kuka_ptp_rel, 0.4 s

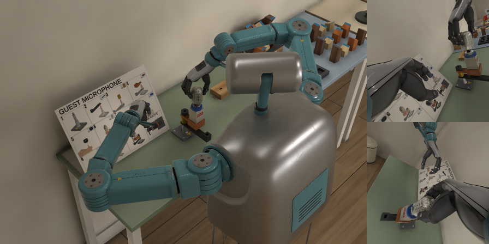R joints 117 50 -98 119 96 -53 10, 456 -110 257, 2 -1 -100, 50 87 0, 37, tips 15 21 124, 24 72 125, 6 73 125. L joints 89 58 -84 119 71 -31 34, 507 98 222, 9 -45 -89, -75 56 -36, 37, tips 15 -20 125, 24 -73 125, 6 -73 125. Torso joints 267. Base. Camera -507 873 1379, 53 -50 -68, -69 -72 0

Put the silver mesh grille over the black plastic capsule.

R: PTP_REL {A1 -1.15, A2 0.09, A3 -0.56, A4 0.35, A5 -1.57, A6 0.92, A7 0.36}
R: GRIP(21.5)
L: GRIP(36.7)
